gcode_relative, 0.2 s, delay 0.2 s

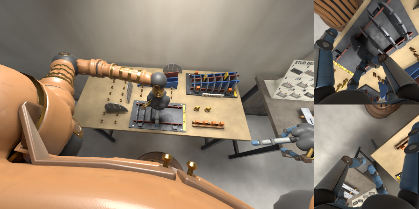R 378 -517 247, 0 0 -100, 97 23 0, 14, tips 0 -17 179, 144 0 159, 0 17 179, -143 0 160. L 457 120 113, -1 -1 -100, -21 98 -1, 0, tips 0 9 177, 115 0 177, -1 -8 178, -116 0 176. Base. Head 17 62. Camera 97 17 867, 45 14 -88, 29 -96 0

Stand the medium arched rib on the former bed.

T1 G91 G1 X0.0 Y0.0 Z0.0 A0.0 B0.0 C0.0 S15.0
T2 G91 G1 X-0.5 Y-0.2 Z-5.3 A0.0 B0.1 C0.3 S0.0
